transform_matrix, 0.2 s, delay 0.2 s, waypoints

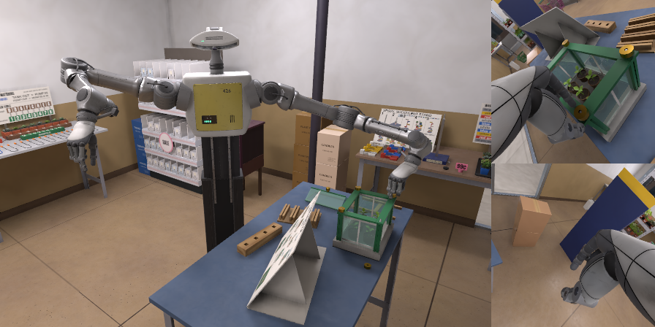R 522 -452 440, 0 0 -100, 98 -21 0, 21, tips 14 24 134, 17 77 136, 7 47 80, -11 43 71. L 399 740 185, 0 0 -100, -47 88 0, 19, tips 15 -26 134, 16 -76 136, 7 -47 80, -11 -44 71. Base. Camera 1613 -1 851, -93 7 -37, 9 100 -2
right matrix: 0.210 0.978 0.003 0.522 0.978 -0.210 -0.002 -0.452 -0.002 0.003 -1.000 0.440; gripper: 0.021; thumb: 0.014 0.024 0.134; index: 0.017 0.077 0.136; middle: 0.007 0.047 0.080; ring: -0.011 0.043 0.071
left matrix: -0.883 -0.469 0.003 0.399 -0.469 0.883 0.004 0.740 -0.005 0.003 -1.000 0.185; gripper: 0.019; thumb: 0.015 -0.026 0.134; index: 0.016 -0.076 0.136; middle: 0.007 -0.047 0.080; ring: -0.011 -0.044 0.071
base: 0.000 0.000 0.000

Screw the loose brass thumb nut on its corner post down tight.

right matrix: 0.223 0.975 0.002 0.521 0.975 -0.223 0.003 -0.453 0.003 0.001 -1.000 0.440; index: 0.017 0.078 0.135
left matrix: -0.720 -0.694 0.007 0.396 -0.694 0.720 0.002 0.740 -0.006 -0.003 -1.000 0.186; index: 0.016 -0.075 0.136; ring: -0.011 -0.044 0.070
base: 0.000 0.000 -0.001
